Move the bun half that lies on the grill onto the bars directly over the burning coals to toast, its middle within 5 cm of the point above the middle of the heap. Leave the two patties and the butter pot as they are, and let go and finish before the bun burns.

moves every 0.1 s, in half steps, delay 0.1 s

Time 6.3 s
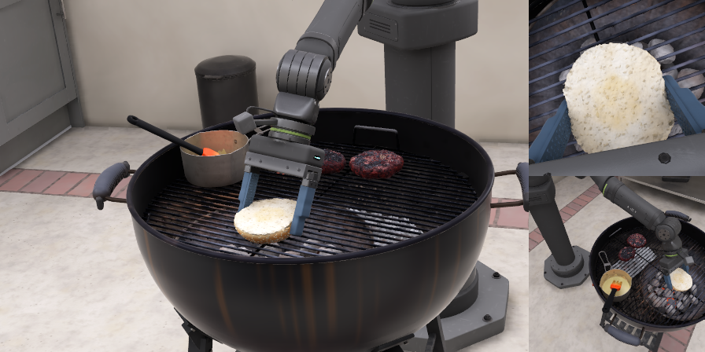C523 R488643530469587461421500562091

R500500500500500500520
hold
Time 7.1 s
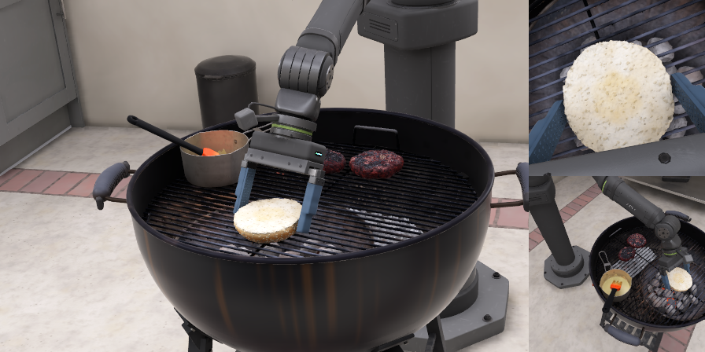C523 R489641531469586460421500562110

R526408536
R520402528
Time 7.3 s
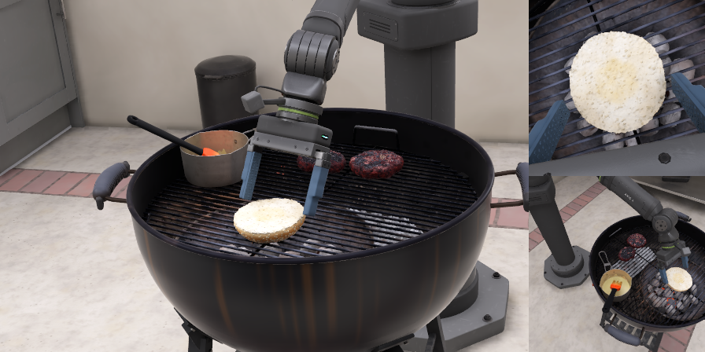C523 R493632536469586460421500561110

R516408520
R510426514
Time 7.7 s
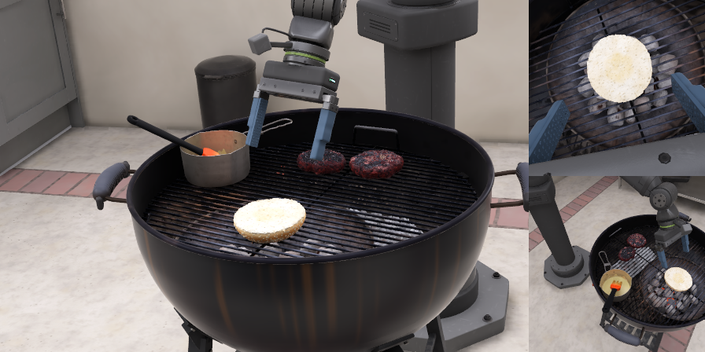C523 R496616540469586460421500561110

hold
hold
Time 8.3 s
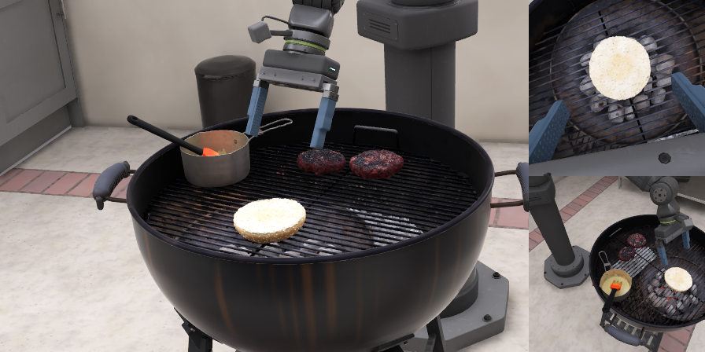C523 R496613540469587461421500562110

hold
hold
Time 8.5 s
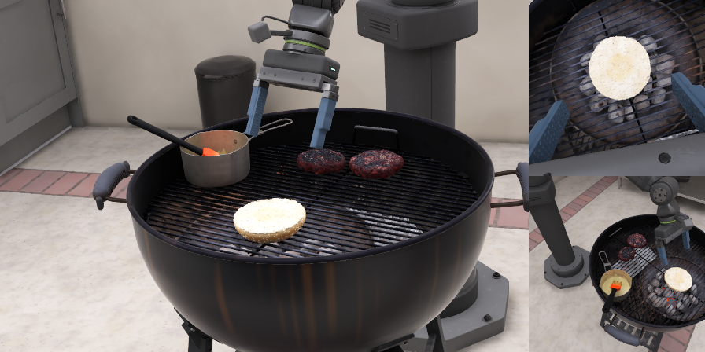C523 R496613540469587461421500562110

hold
hold
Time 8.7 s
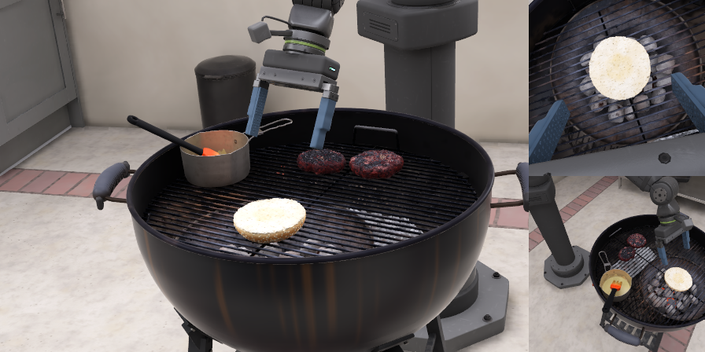C523 R496613540469587461421500562110

hold
hold
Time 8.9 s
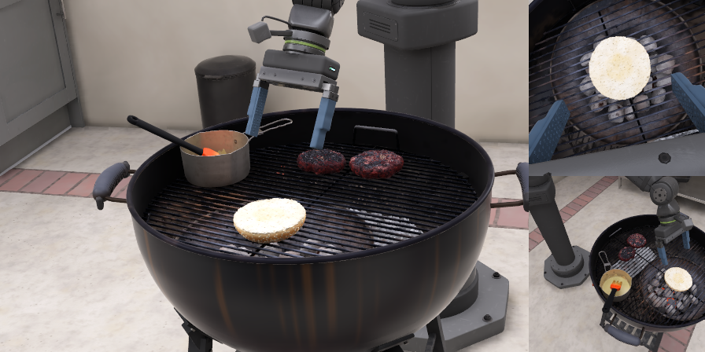C523 R496613540469587461421500562110

hold
hold
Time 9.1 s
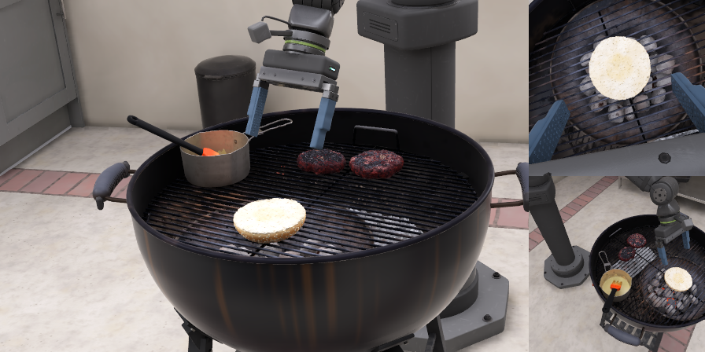C523 R496613540469587461421500562110

done
